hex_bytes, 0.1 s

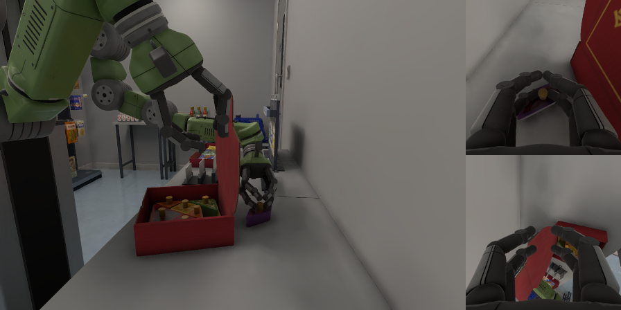R -39 54 384, 44 85 29, -85 50 -17, 24, tips 18 -20 146, 18 20 147, -18 20 147, -18 -20 146. L 74 262 616, 7 56 -82, -100 0 -9, 0, tips 18 6 147, 18 -10 147, -18 -16 147, -18 15 147. Base. Camera 1083, 0 23 97, 100 -1 0

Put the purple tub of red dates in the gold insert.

800800800800800800CF880080080080080080080080080080080080083C7E47D2800800800FFF8008008008008117F4800800800800800800800800800
